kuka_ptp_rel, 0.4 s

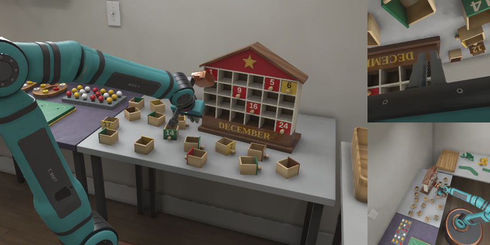R joints 16 -20 134 32 31 -46, 553 -79 106, 66 9 -75, -14 99 0, 8. Base. Camera -515 -685 671, 77 47 -43, 52 -85 1

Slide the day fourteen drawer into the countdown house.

PTP_REL {A1 -4.49, A2 -3.45, A3 4.75, A4 4.83, A5 1.97, A6 -8.90}
GRIP(29.7)
